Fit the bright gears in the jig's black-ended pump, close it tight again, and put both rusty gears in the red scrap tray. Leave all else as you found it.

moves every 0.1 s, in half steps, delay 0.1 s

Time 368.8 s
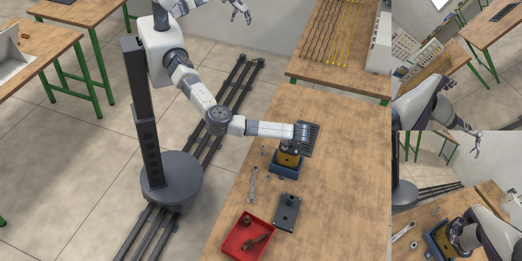C546 R590792508499600500501500600004t515533624i516560625m507544563r490542557l478541552e515736494 L563784767500600500408500539096t515510623i521397625m504396626r487396622l471397603e467752754

R499500499499560499500r499501499l500501499
R499500499499592499500
R497500497500610500500
R497500497500608500500
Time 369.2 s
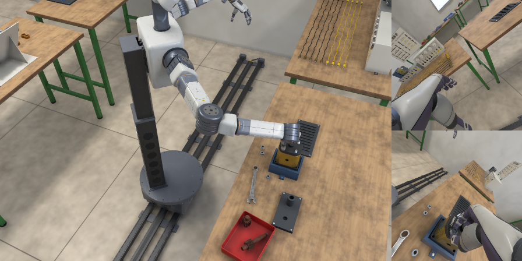C546 R590792508499600500545501589004t514533624i516560625m507545563r490542556l478542551e506730489 L563784767500600500408500539096t515510623i521397625m504396626r487396622l471397603e467752754

R499500499500596500500
R500500497499586499500t504511497r500501500
R499500496500576497500e473456500
R497500497500564497500
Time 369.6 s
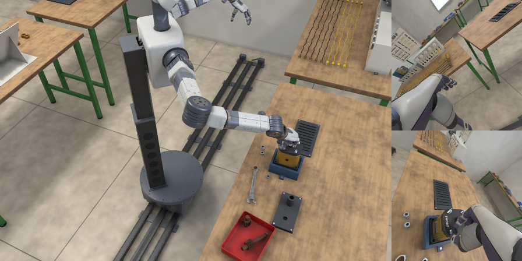C546 R590792507499600500587501550004t514533624i516560625m507545563r490543556l478542551e494717487 L563784767500600500408500539096t515510623i521397625m504396626r487396622l471397603e467752754

R499500499500558500500
R497500500500558500500
R497500500500562500500e503488503
R497500500500566500500e502522496
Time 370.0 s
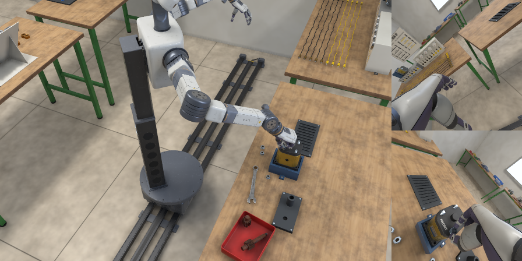C546 R590792507499600500600501505004t516534624i516561625m507545563r490543556l478542551e493710488 L563784767500600500408500539096t515510623i521397625m504396626r487396622l471397603e467752754

R497500500500572500500e503546492
R499500499499578499500
R500500500497596500500
R500500500499614501500
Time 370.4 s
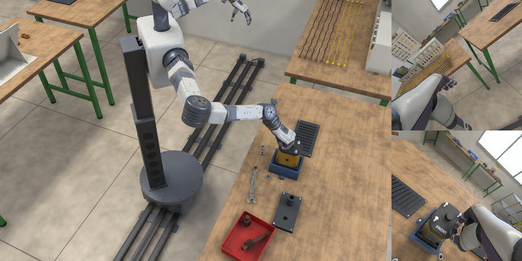C546 R590792507500600501590500457004t516534624i516561625m507545563r490543556l478542551e494716487 L563784767500600500408500539096t515510623i521397625m504396626r487396622l471397603e467752754

R500500500499626501500
R500500500499628501500
R500500500499628501500e597592547
R499500501499618501500t500510497i501491497
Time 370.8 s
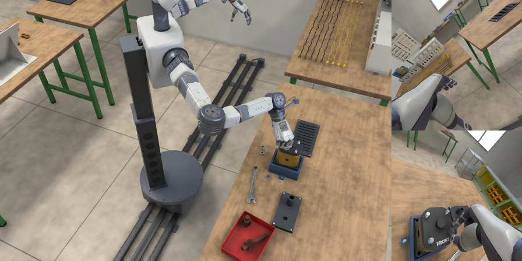C546 R590792507500600501537501407004t516533624i516560625m507545563r490543556l478542551e508732490 L563784767500600500408500539096t515510623i521397625m504396626r487396622l471397603e467752754

R500500503497570503500t500504499i500497499
R499500501498514504500t501499500i500502500
R497500500500458503500t501497500i500503500
R499500499500422500500t501497500i500503500
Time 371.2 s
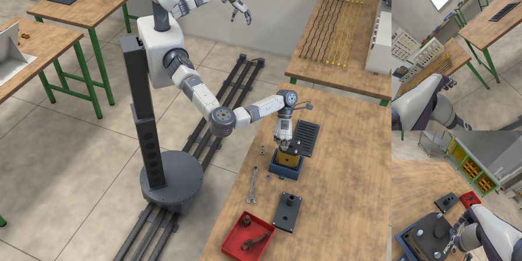C546 R590792507500600500487500401006t515532624i516561625m507545563r490543556l478542551e518741496 L563784767500600500408500539096t515510623i521397625m504396626r487396622l471397603e467752754

R499498499501396499500
R500498500501380499500
R500500500501372499500i500501500
R499500501501374499500
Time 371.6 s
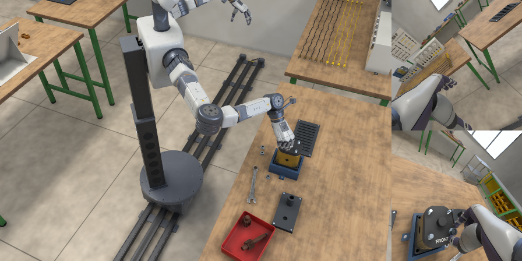C546 R590792507499600500558500419010t516529624i516564625m507545563r490543556l478542551e506730489 L563784767500600500408500539096t515510623i521397625m504396626r487396622l471397603e467752754

R499498501501392499500t500499500i500501500m500499505r500498503l500498504
R500498500501408499500t499499500m500498507r500499503l500499503
R501500499501420499500i499501500r500498506l501498506e481454503
R501500499501428499500l501499504
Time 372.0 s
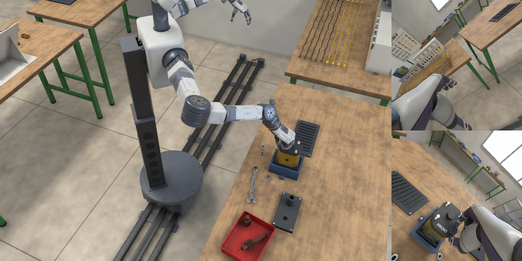C546 R589793507499600500595501469011t516528624i516565625m507543567r490542558l478541553e493716487 L563784767500600500408500539096t515510623i521397625m504396626r487396622l471397603e467752754

R501498499501434499500m499500502r500499504l501499503
R503496500501438499500
R501498499501440499500m500500502
R501500499501438499500m500500502r500500501l500500501
